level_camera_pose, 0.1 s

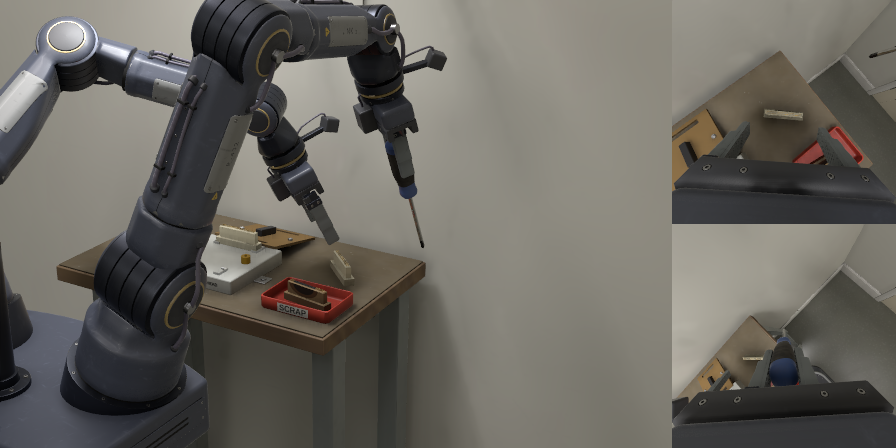R 97 526 1584, 25 94 24, 32 15 -94, 29. L -24 672 1705, 41 90 12, 28 0 -96, 96. Base. Camera 769, 0 37 93, 100 0 0
R524631646525594524532515406029 L494668676541590512528500404096 B500500500

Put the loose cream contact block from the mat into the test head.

R524631646525594524532515406000 L495670676541590512528500404096
